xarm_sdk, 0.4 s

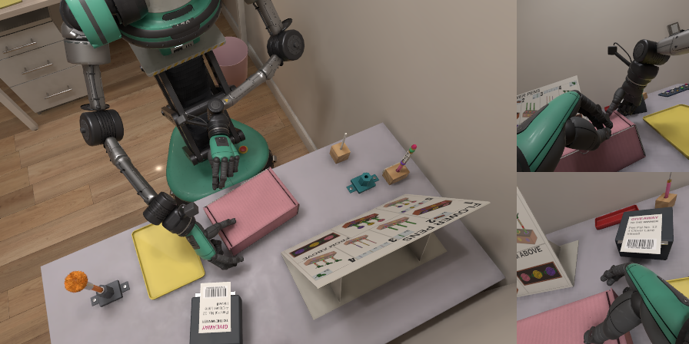R 651 -159 71, 11 78 -61, 88 -36 -32, 86, tips 13 -5 124, 24 96 126, 6 96 125, -10 40 66, -22 39 59. L 493 -123 105, 59 -44 -67, -74 1 -67, 0, tips 16 -42 124, 24 -51 125, 6 -50 124, -10 -41 60, -21 -41 54. Camera 924 -206 950, -42 21 -88, 51 86 -4
right.set_servo_cartesian([650.8, -158.5, 70.6, -152.6, -46.5, 46.8])
right.set_gripper_position(760)
right.move_thumb(13.2, -5.1, 124.2)
right.move_index(23.5, 95.6, 125.6)
right.move_middle(6.2, 95.7, 125.3)
right.move_ring(-9.7, 40.5, 66.0)
right.move_little(-21.5, 38.8, 59.4)
left.set_servo_cartesian([493.1, -123.3, 104.8, -135.0, -18.8, -108.9])
left.set_gripper_position(0)
left.move_thumb(15.6, -42.4, 123.8)
left.move_index(23.9, -51.2, 125.2)
left.move_middle(6.3, -50.4, 124.4)
left.move_ring(-9.6, -40.8, 60.0)
left.move_little(-21.5, -40.6, 54.1)

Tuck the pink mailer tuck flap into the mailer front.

right.set_servo_cartesian([651.3, -161.7, 64.4, -158.0, -48.8, 50.2])
right.set_gripper_position(632)
right.move_thumb(7.8, 3.2, 124.0)
right.move_index(23.5, 95.1, 125.1)
right.move_middle(6.2, 95.2, 125.4)
right.move_ring(-9.8, 40.7, 66.2)
right.move_little(-20.9, 39.6, 58.6)
left.set_servo_cartesian([493.7, -123.7, 104.4, -135.1, -18.8, -108.9])
left.move_thumb(15.5, -46.5, 122.7)
left.move_index(22.8, -48.5, 124.3)
left.move_middle(6.2, -48.8, 123.9)
left.move_ring(-9.7, -41.0, 60.0)
left.move_little(-21.3, -40.2, 55.0)
